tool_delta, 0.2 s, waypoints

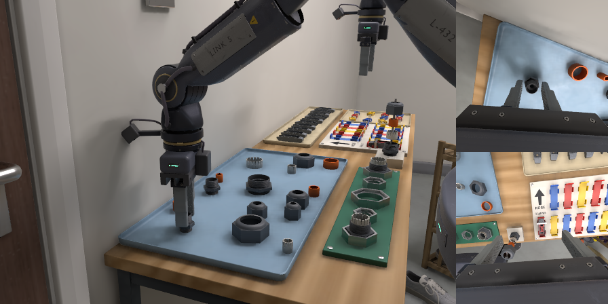R 373 108 1158, -1 100 0, 41 0 91, 110. L -77 309 673, 0 100 0, 15 0 99, 35. Base. Camera 1164, 0 28 96, 100 1 0

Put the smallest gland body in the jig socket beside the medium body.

R500500500500499500500 L500500500499500500479 B500500500
